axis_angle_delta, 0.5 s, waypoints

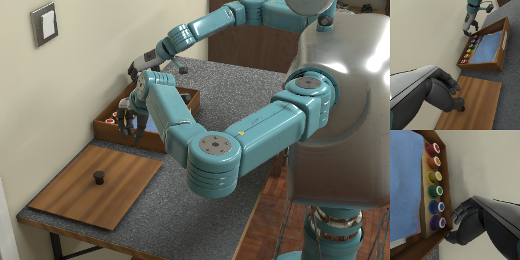R 685 -143 91, 31 -43 -85, 84 54 3, 31, tips 14 22 124, 22 70 125, 4 66 126. L 513 264 153, 10 0 -99, -85 51 -9, 18, tips 15 -31 124, 21 -64 125, 4 -64 125. Base. Camera -25 1221 845, 31 -79 -53, -93 -37 1

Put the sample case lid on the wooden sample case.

right position: -0.9 -0.7 1.4; rotation: 0.94 0.34 -0.02 1.6; gripper: 4.6; thumb: 0.1 -0.8 0.0; index: 0.0 0.9 0.0; middle: 0.0 1.3 0.0
left position: 0.0 0.0 0.0; gripper: 1.9; thumb: 0.0 0.1 0.0; index: 0.0 0.0 0.0
base: 0.0 0.0 0.0
